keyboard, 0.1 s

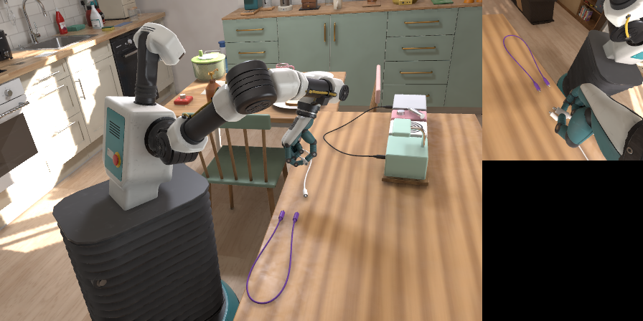R 128 575 1008, 28 93 -22, -95 23 -22, 0, tips 18 36 106, 19 57 108, 6 45 63, -10 42 56, -22 42 51. Base. Camera 1468, -5 47 88, 100 10 0

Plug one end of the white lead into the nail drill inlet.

> a1 B 2 -1 0.2
